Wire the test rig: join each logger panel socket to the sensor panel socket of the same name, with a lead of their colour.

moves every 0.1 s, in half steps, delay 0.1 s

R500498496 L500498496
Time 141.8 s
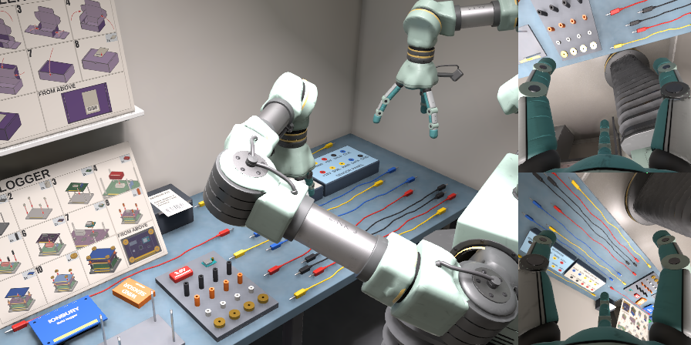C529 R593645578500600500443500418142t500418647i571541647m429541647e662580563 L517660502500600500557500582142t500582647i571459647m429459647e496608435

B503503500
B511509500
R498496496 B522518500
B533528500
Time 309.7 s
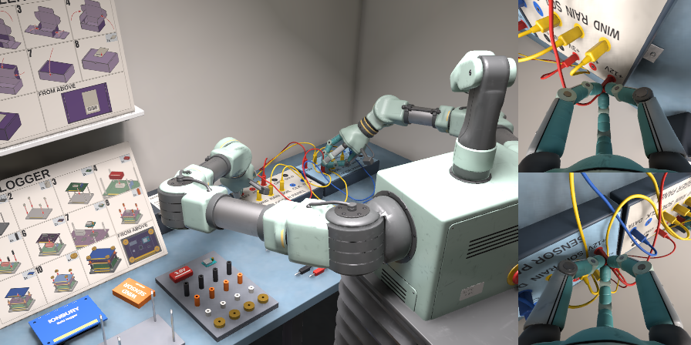C529 R551709641434575507425434501014t500485646i512510646m487508646e642656590 L488709606505575566491566426014t500515646i512492646m488492646e464655500

R499478497i509501501 L504476498t500503500m494498500
R510456492i504500500e505472503 L507454488t500502500m497499500
R517436487502498497500i500501500 L513436480496502502500i501499500m499500500
R529422483505492484500i498500500m500499500 L522424472484504507500t500502500e503436514
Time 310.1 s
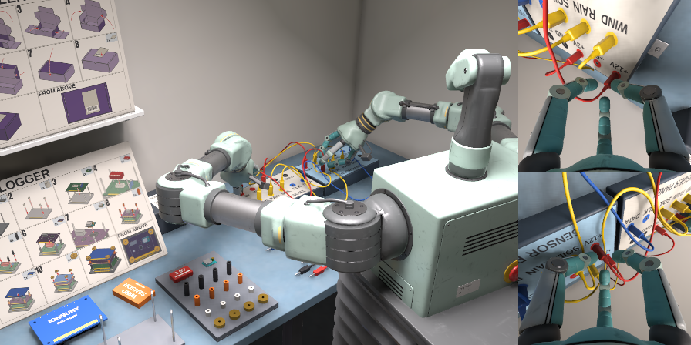C529 R551705641435576507424435501027t500479646i520510647m482511647e643653590 L488704606505575566491566425025t500520646i519490647m482490646e464653500

R545426481510488469500m501500500 L533426462469510512500
R567436476514482455500 L550436446457514516500
R584450467514478447500 L560448429449516518500
R606464458515476441500 L577464411444518522500
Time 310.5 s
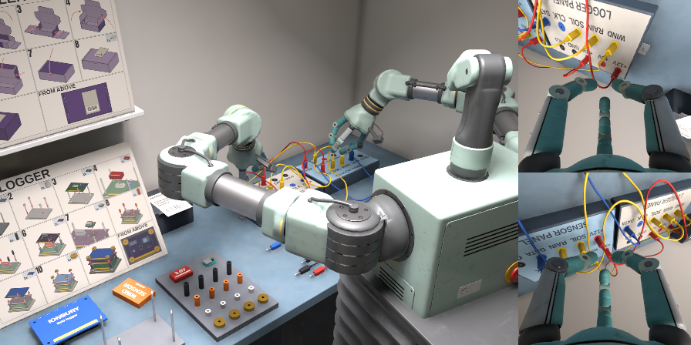C529 R560693637449586508414450491026t500479646i518510647m482511647e646641590 L494693599503586551483551416026t500521646i519489647m482490646e465640502

R622478451517474438500 L585478397439520523500
R636496448520474434500 L597496386435522525500
R644512446519472432500e540452485 L600512381433522524500
R645528444520472430500 L601528379432522526500
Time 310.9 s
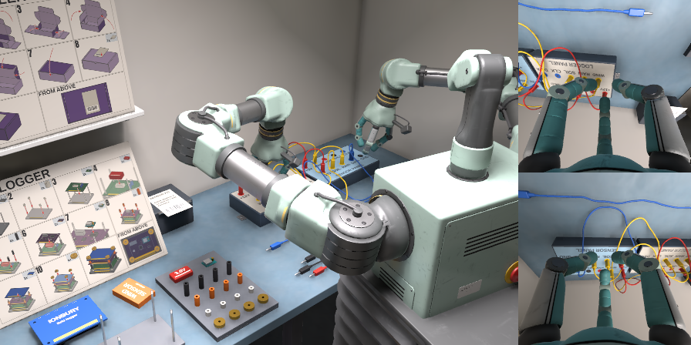C529 R582691630482598513405486474025t500479646i518510647m482511646e653629588 L509690580494598518467515407026t500521646i519489647m482490646e472625510

R641542447520472430500 L596542380432520526500
R634554451519472432500 L590554386435520525500
R625562455518474433500 L583564394436520524500
R607570461517474438500 L569572408440520521500
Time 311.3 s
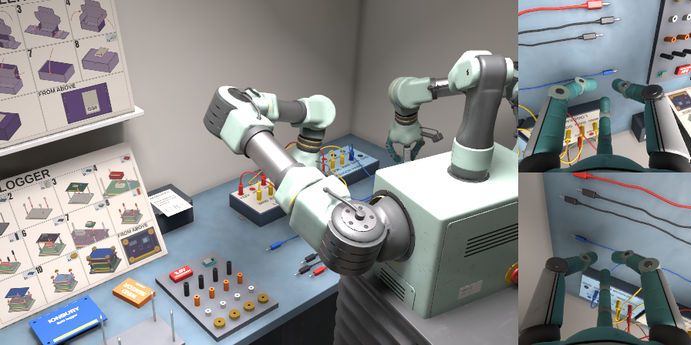C529 R607698622519595525413528459025t500479646i518510647m482511646e661624586 L525698559478596481457473414026t500521646i519489647m482490646e488618522

R588572468515476441500 L556574422442518521500
R566570477514478447500e466548517 L540572440451516519500
R546562484514482455500e463554517 L529566454457514516500
R528544489509488470500 L514546471472508511500
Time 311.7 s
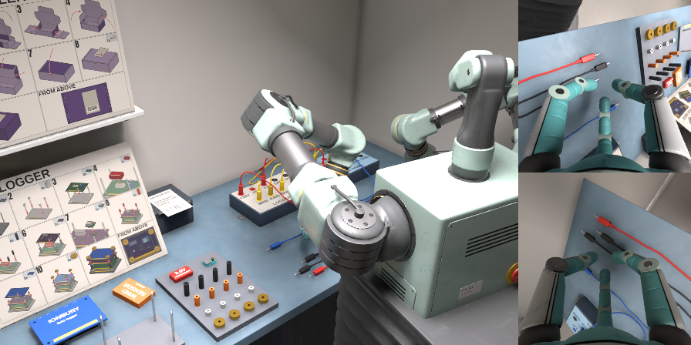C529 R625712617547579540438562452025t500479646i518510647m482511646e658631588 L535711545462579452454439436026t500521646i519489647m482490646e510627536

R512524491 L505524484
L500506493
hold
hold
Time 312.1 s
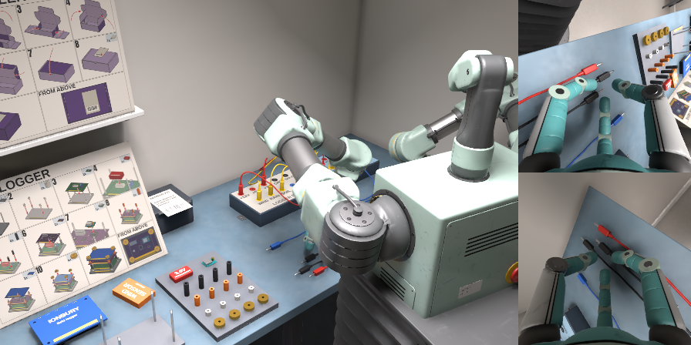C529 R626715617551575543443566452025t500479646i518510647m482511646e656633588 L535715543460575447455433441026t500521646i519489647m482490646e513631537

hold
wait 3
L498498496
hold
hold
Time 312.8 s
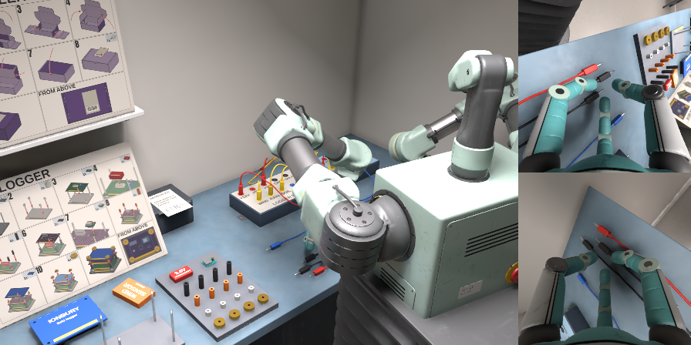C529 R626715617551575543443566452025t500479646i518510647m482511646e656633588 L535715543460575447455434441026t500521646i519489647m482490646e513631537

hold
R524508515e531532496 L476510474500486500500
R545520530e550546491 L459522453500476500500
R548528530e549550490 L457532452500476500500e450512483
